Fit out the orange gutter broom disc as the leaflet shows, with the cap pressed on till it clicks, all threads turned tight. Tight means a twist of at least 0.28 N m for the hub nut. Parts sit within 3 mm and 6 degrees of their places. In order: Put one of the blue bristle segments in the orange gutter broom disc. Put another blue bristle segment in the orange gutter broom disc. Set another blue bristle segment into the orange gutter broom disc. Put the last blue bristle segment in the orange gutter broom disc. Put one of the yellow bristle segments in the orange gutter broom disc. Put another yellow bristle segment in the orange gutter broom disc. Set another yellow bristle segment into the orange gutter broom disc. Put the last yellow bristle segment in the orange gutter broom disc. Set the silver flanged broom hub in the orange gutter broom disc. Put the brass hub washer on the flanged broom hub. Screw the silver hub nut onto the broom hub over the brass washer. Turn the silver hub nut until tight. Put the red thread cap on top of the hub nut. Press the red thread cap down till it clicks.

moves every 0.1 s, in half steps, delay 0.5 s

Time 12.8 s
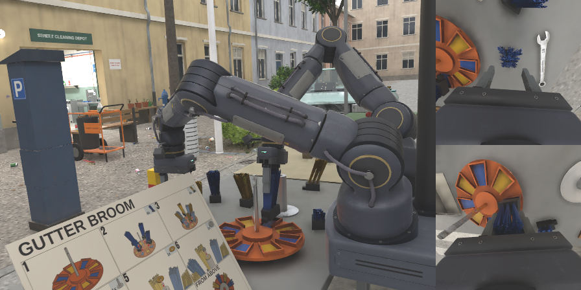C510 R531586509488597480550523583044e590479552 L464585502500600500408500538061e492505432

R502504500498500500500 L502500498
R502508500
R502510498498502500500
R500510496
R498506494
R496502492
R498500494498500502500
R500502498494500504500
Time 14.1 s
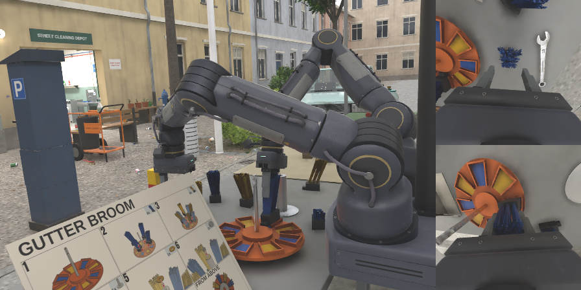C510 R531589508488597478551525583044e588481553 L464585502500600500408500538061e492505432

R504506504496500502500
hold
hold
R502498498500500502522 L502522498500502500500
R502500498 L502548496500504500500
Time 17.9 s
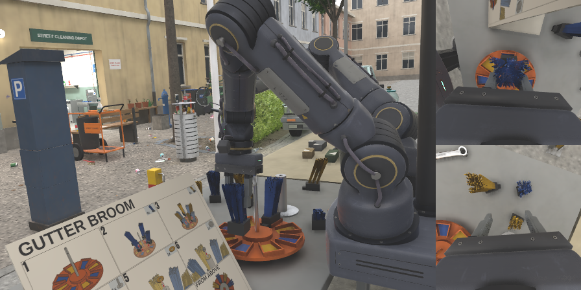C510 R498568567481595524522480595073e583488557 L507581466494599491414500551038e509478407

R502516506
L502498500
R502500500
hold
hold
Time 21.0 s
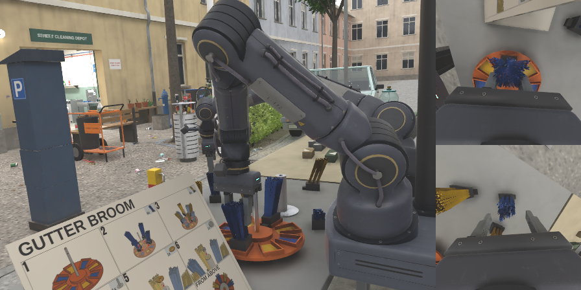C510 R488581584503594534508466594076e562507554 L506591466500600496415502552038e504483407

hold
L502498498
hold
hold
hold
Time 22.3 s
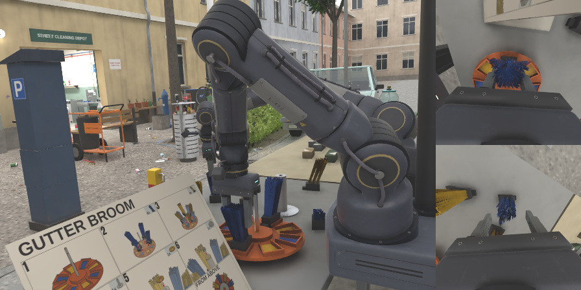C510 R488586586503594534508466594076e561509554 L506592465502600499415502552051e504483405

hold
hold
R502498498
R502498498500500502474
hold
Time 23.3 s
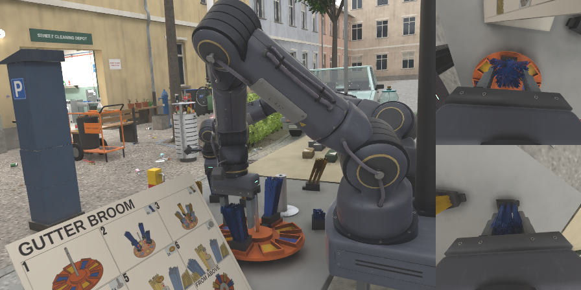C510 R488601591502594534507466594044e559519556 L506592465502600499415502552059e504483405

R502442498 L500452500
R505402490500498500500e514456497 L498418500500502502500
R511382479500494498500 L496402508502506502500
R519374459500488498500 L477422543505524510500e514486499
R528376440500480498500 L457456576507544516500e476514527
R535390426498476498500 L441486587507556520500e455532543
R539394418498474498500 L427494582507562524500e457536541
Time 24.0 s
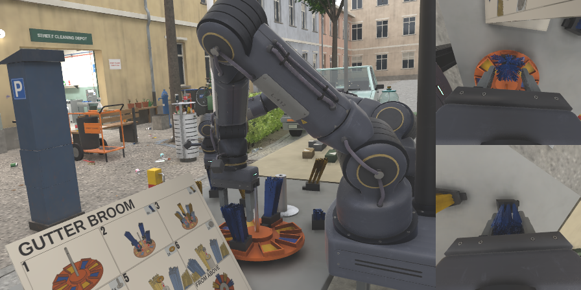C510 R488594591502594533507467594044e560515556 L506585465502600499415502552059e507481403

R542396410498474498500 L416498569503566524500e458540535
R542398406498474498500 L406498556499566522500e460544528
R546410399496474498500 L396500536495566516500e461546516
R549426391496472498500 L393500513491566511500e464548504
R553446381498472498500 L395500486488566507500e467548490
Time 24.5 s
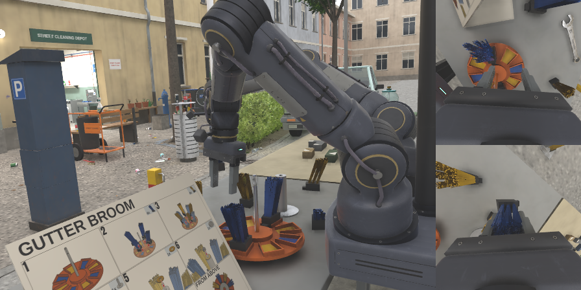C510 R494564578498594533493467594044e571495554 L496572480490599505436490576059e508479404

R556468375498474498500 L402502466486566503500
R560484369498474498500 L409504446484566495500
R560494367496472498500 L422508435483564491500
R560498371496474498500e521480479 L440512432485558489500
R560500369496474498500 L456520435485552487500
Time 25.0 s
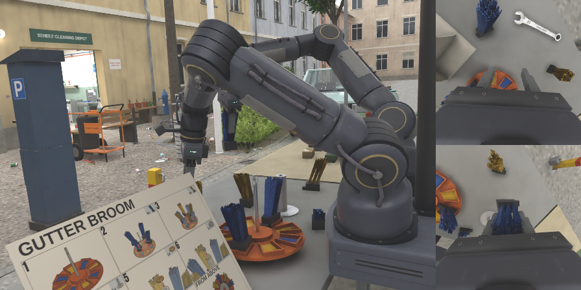C510 R505542553492595530470469590044e586478548 L470572490482598511491487599059e498490410

R560500369496474498500 L471538450487544487500e478546495
R560500371496474498500 L484552467491534489500e478548501
R560500369496472498500 L493550484494520494500
R558504373496472498500 L500532494498508498500
R556526377494472500500 L502514500
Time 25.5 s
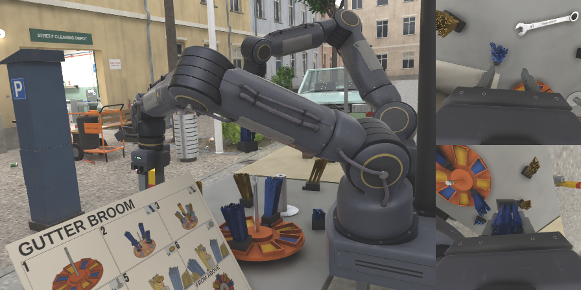C510 R520539520487596526449471581044e596469541 L450574475493600505544499590059e492501405

R551554393494474500500
R535592426496474498500e435520484
R516618461496476498500e424532491
R507636486496480498500e420538493
R504632496496486500500e423540487
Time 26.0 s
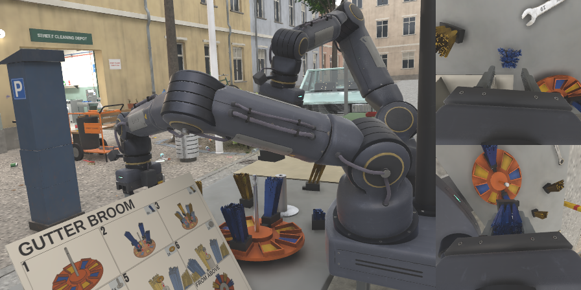C510 R535540487483596520431474567044e596465534 L446585469501600500561500579059e488510405

R504614498498492500500e429540484
R504588498498496500500 L504498500
R502558500
R502532502
R502514500
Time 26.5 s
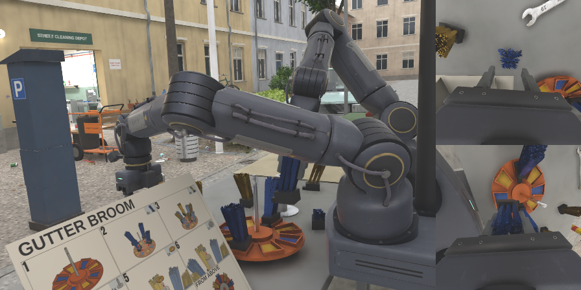C510 R540567474481597513418476552044e580470529 L446585469500600500561500579059e488510405

R502506500
hold
hold
hold
hold
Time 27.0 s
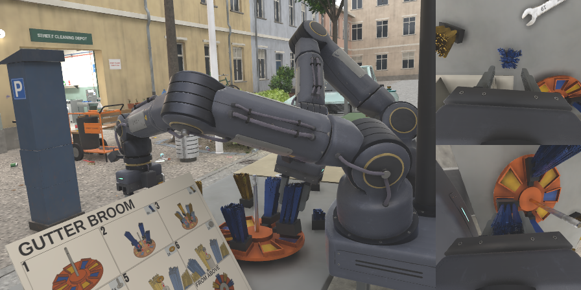C510 R540585474480597512417477550044e567477525 L446585469500600500561500579059e488510405

R504498500
R504498502 L504498502
R504498502
hold
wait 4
R504500500
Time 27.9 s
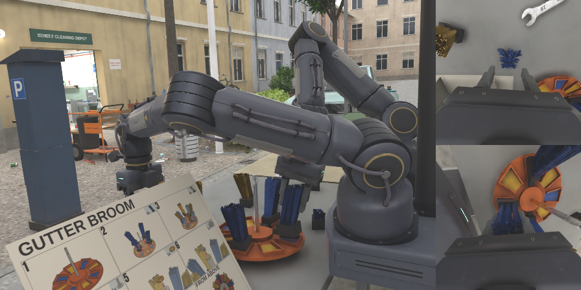C510 R540585474480597512417477550044e566478525 L447585469500600500561500579059e488510405

R504506500
R504510500502498500500
R502510502
R502508502
R498506504
R494502506
R496500504502500502500
R502502500504500506500
R506504498505500508500
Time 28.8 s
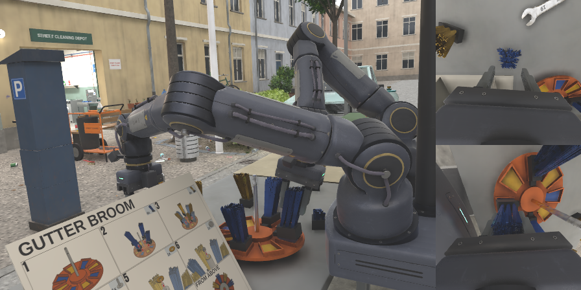C510 R541587474480597512416477549044e565479524 L447585469500600500561500579059e488510405

R508506496505500508500
R508506496504500508500
R510506497504500508500
R508506498504500506500
R508506498
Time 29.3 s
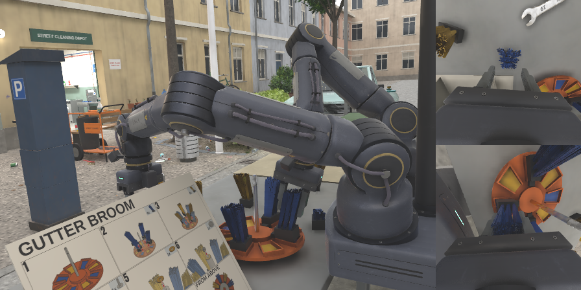C510 R540589474479597514417475549044e564479523 L447585469500600500561500579059e488510405

R506502498502500502500
hold
hold
R502500500498500500522 L502502500
L504522500
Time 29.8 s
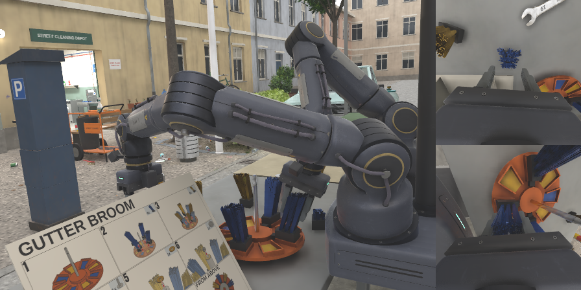C510 R541591474472594517419467548044e562479517 L447585469500600500561500579059e488510405

L506548498
L506564498
L504564500500500502486
L502552500
L502534500e492528500
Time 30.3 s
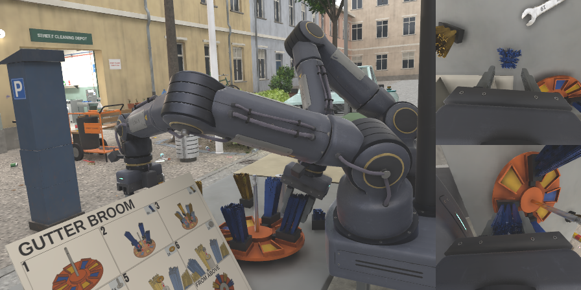C510 R541591473471594518419466548044e562479516 L447585469500600500561500579059e488510405

L502514498e494520498
Le498506500
hold
L504496502500500500474
hold
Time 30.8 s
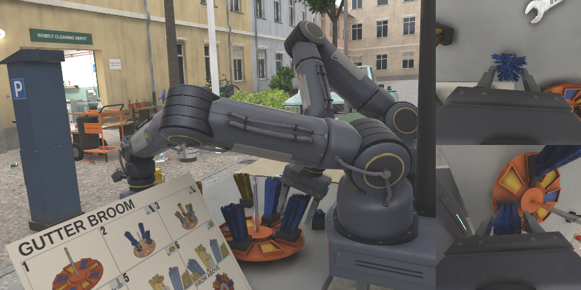C510 R541591473471594517419466548066e562479516 L447599469500600500561500579052e486516406

hold
hold
hold
hold
R510476497
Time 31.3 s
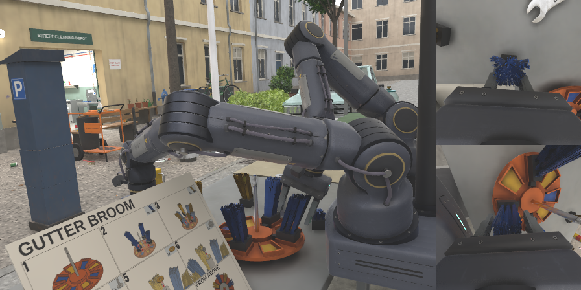C510 R541591473471594517419466548066e562479516 L447601469500600500561500579038e486518405

R518450493
R527418486e557458520
R531400490e574454529 L502494500
R519404523e591458554 L502472500
R500428568498502502497e602470576 L504444502
R480462603494502504500 L515412511502498502500
R467484620494502504500 L533392520502496502500
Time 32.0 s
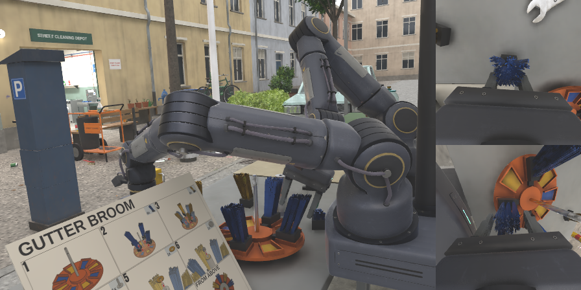C510 R543585472471594517419466548066e566476517 L447601469500600500561500579037e486518405

R464496624494504502500 L564406538502494504500
R462498628494504502500 L595432556504494504500e521448511
R464500628494504500500 L612458567504494506500e517460519
R462500628494502498500 L618468571504494506500e516464531
R464500624492502494500 L618476569504492504500e516468541
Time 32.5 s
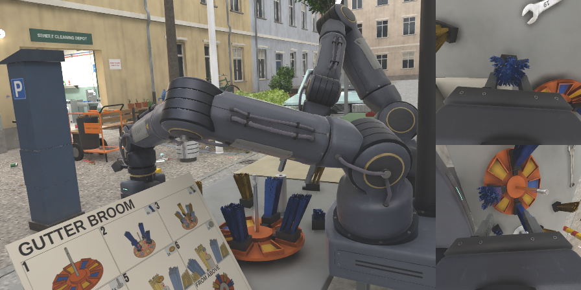C510 R544567483470594515420466549066e589467531 L448592470500600500561500579037e487512405

R464500624493504492497 L618480569504492504500e515472549
R466504626495504490500 L618492569504494504500e512478559
R466508626495504486500 L608512563504494504500e508490565
R466514624495504484500 L574540541e497510552
R466518622493504480500 L533556518e488524533
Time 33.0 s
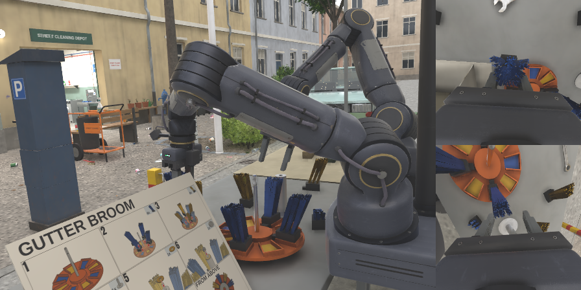C510 R533567518472595509421471554063e607468544 L474575485494600503556501583037e493499408

R469524618495504480500 L508550502
R469532610495502480500 L502532498502500500500
R477546589497502482500 L502514496
R484558563499502488500 L500506498
R492552530500502494500
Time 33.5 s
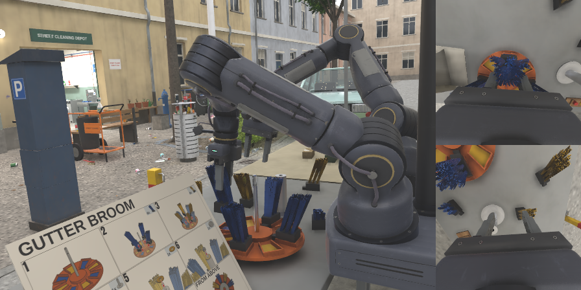C510 R524569551484599504420485558060e606478557 L498579500490599505552501586037e496495422

R498534508
R500516498
hold
L502498498
hold
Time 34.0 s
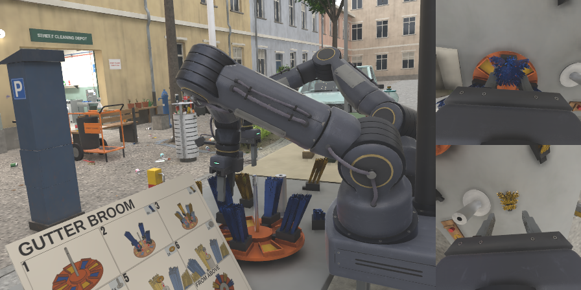C510 R518580574499600499420499560060e593494567 L499585500490599506552500586037e494498424

hold
hold
L500498498
R500498496 L500498496
hold
R500498496 L500498496
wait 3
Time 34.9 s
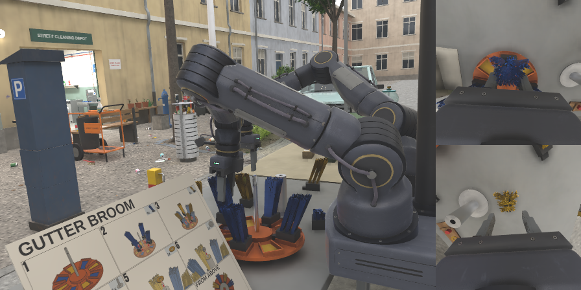C510 R518584575500600500420500561060e591497568 L499585500490599506552500586037e494498424

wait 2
L500500498
L500504498
L500508498498500502500
L500510498
L500510498
L500508496
L504504494500502500500
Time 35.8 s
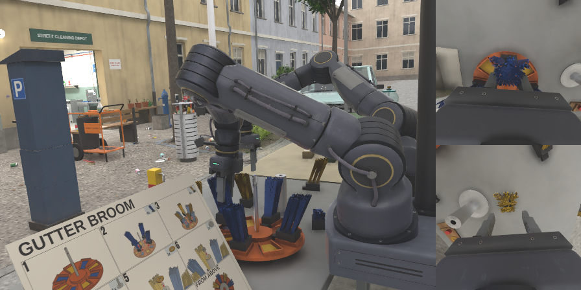C510 R518584575500600500420500561060e591497568 L498586500490599506552500586037e494498424

L510502493
L508502495498500498500
L504502496496500494500
L498504500495500492500
L496506502496500492500
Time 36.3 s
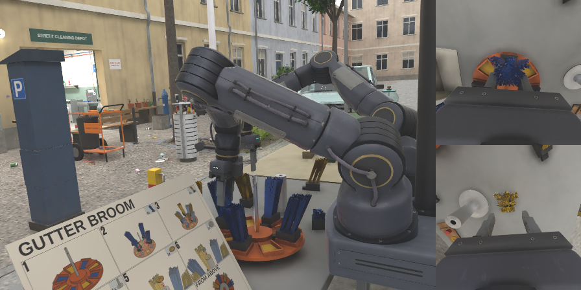C510 R518584575500600500420500561060e591497568 L498589499490599505552501586037e493499425

L496506502496500494500
L496504502496500494500
L496504502496500494500
L496506502
hold
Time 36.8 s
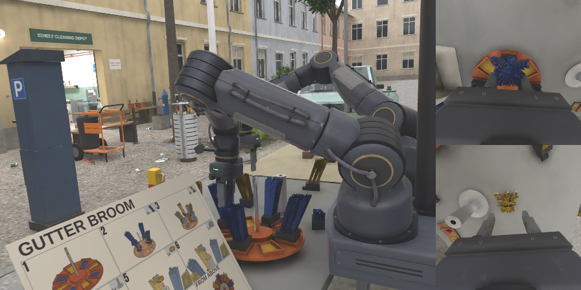C510 R518584575500600500420500561060e591497568 L499590499494600502552501585037e493501426

L500504498500500500500
L502498498500500502500
hold
hold
hold
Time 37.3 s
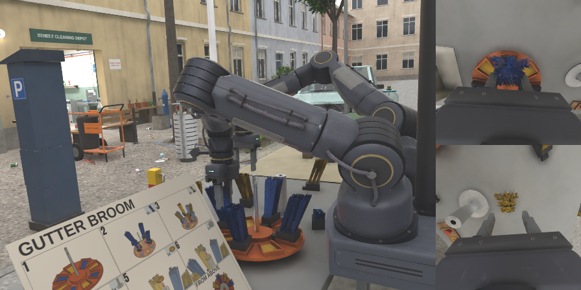C510 R518584575500600500420500561060e591497568 L497591500499600499552501585037e492504427

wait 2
R502524498 L502500498500500500522
R502550498500502500500
R502570498
R500568498500500500485
R502554498
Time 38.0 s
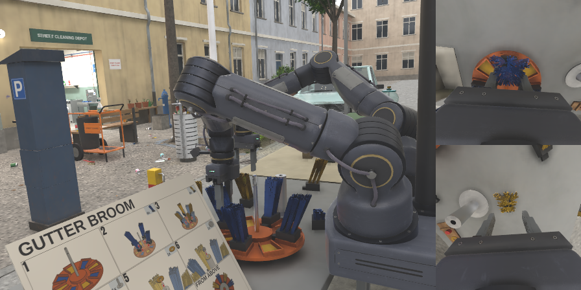C510 R518584575500600500420500561060e591497568 L498591500498600499552502585037e492503428

R502532498
R502514498
hold
R500498498
R500498498500500500474
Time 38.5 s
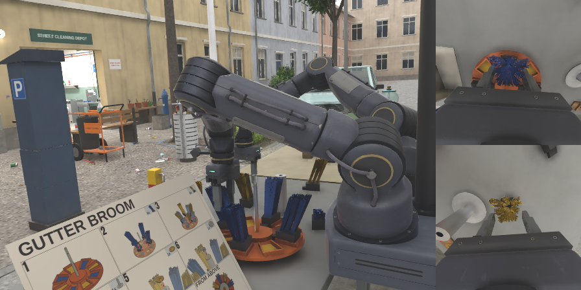C510 R518597575500600500421500561060e588502570 L498592500498600499552502585059e492503428

hold
R502498498
hold
hold
hold
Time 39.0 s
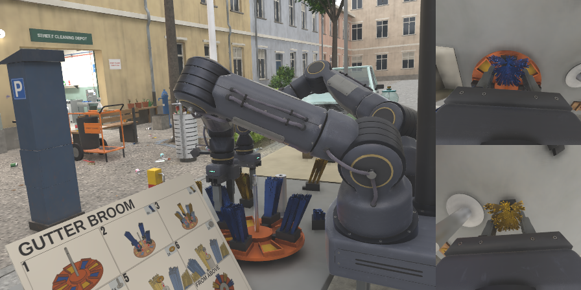C510 R518601575500600500421500561045e587504570 L498592500498600499552502585059e492503428

R502472498 L502474498
R500442498 L502446498
R499404490500504502500e519458485 L500410496
R497382480500506502500e521448479 L499390488502498502500
R491372455500512502500e516442469 L488380467505498508500
R486376435500516502500 L475386442507496514500
R481386415500520502500 L463396422509494517500e548438405
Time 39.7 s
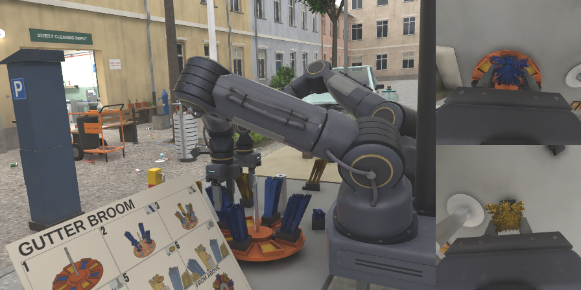C510 R518600575500600500421500561037e587504570 L498590500499600499552502585059e492503427

R480394409500522504500 L459408413509494517500e554444401
R476406398498522504500 L452428401509494519500e566448396
R475418388498520504500 L449446391509494519500e583450395
R473446380498520502500 L447472387511494517500e590458405
R470464370498520502500 L445486382511494517500e601458420
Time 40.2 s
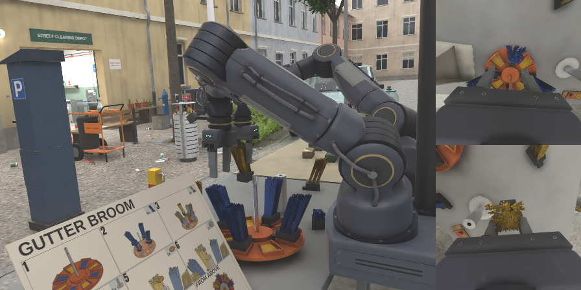C510 R516572567498600499426499567037e592490563 L495564494493600503551502586059e500488415

R470484366498520504500 L447494385509494519500e606460442
R470492362498522504500 L451496389509494517500
R470498364498522504500 L460498405507496512500
R468498364496522504500 L467498422504496508500
R468504368496520504500 L477500447502498506500
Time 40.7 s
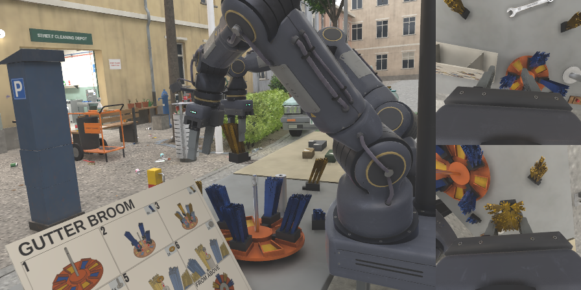C510 R510550540496600499440498580037e589479552 L482547468477597511546501589059e519474389

R470514368498520504500e438514438 L486498463
R476546394498520504500 L497498482
R483584419496522504500
R492616459496518504500
R499624488498514504500
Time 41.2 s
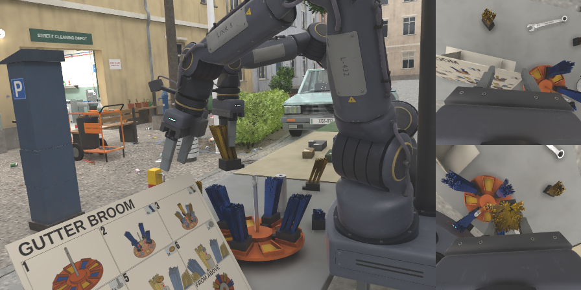C510 R502548509493600499454498589037e576477539 L471546445466592517543500590059e543465382

R504610504
R504586504
R504554502e480528505
R502530502e486520505
R504516502e492510504
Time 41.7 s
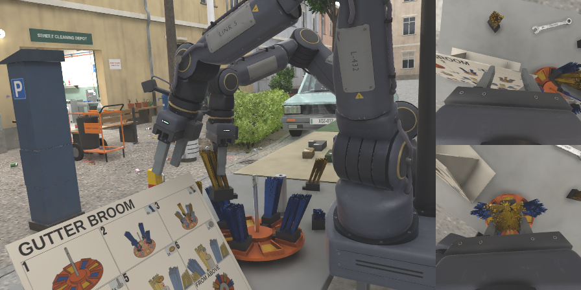C510 R495561481490599498472499596037e561483526 L468546438464592517542500591059e546463383

R502506502
hold
hold
hold
hold
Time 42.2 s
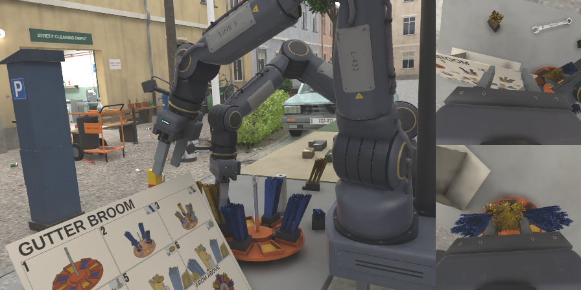C510 R495584480489599498476500597037e555490526 L468546438464592517542500591059e547463383

hold
R504496502
L506496502
hold
R504498502 L504498500
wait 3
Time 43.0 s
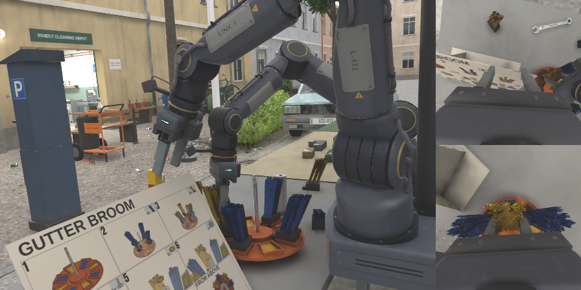C510 R495586481489599498476500597037e555490526 L468546438464592517542500591059e546463383

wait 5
R502500500
R502504500498502500500
R502508502
R504510504
R504508502
R506506502
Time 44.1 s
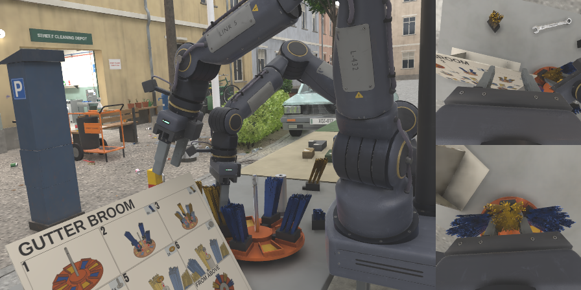C510 R495586481489599498476500597037e555490527 L468546438464592517542500591059e546463383

R510502503
R512502503500500500500
R508502500502500496500
R502502500503500490500
R496504500503500490500
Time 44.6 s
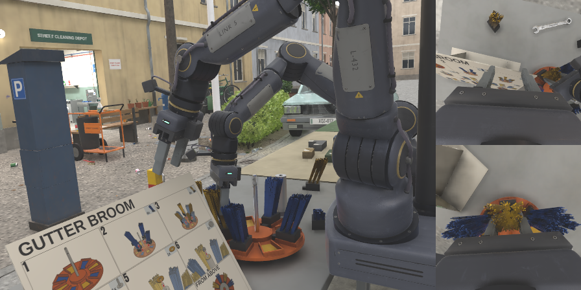C510 R495588481489599497477500597037e554491527 L468546438464592517542500591059e546463383

R494504500502500492500
R496506500502500492500
R496506500502500494500
R496506500502500496500
hold
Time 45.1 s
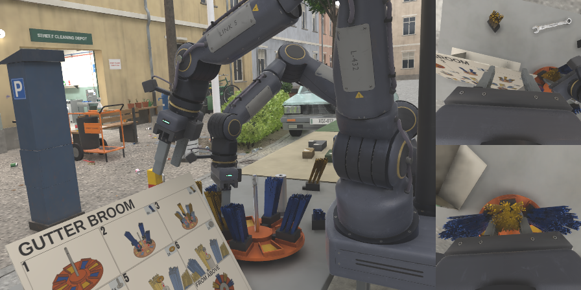C510 R496590481492600498477500597037e553492526 L468546438464592517542500591059e546463383

hold
R502500502500500500500
hold
hold
R502498500
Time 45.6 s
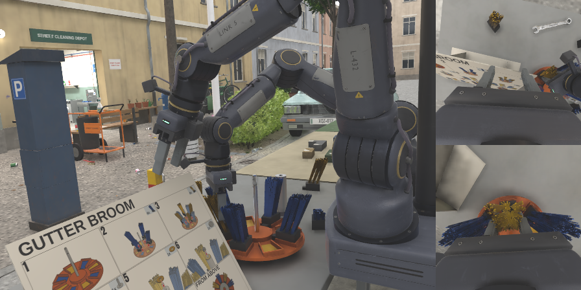C510 R494591481499600500476500597037e550496524 L468546438464592517542500591059e546463383

hold
hold
hold
R502498500500500500522
hold
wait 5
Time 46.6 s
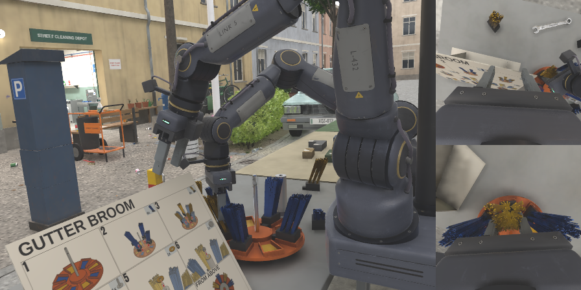C510 R494591481500600500476500597037e550497524 L468546438464592517542500591059e546463383

hold
R504478502
R504452502
R502420502500500502500
R499400510500502504505
R489402541501508516500
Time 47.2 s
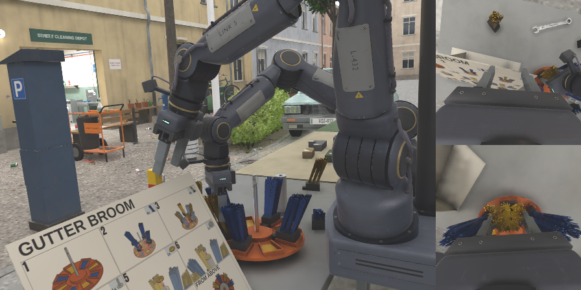C510 R494591481500600500476500597059e550497524 L468546438464592517542500591059e546463383

R481418577502512528509
R476448605504516532500e561462552
R471466616506518532511
R470482622508518529500
R472492627511520523503
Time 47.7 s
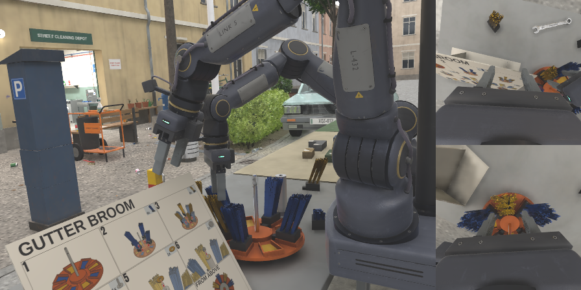C510 R494577482499600500477500597059e554490524 L468546438464592517542500591059e546463383

R474502631515520517500
R476510625519520509500
R478526625524522503500
R481542615524522499500
R482556593522520497500e458540499
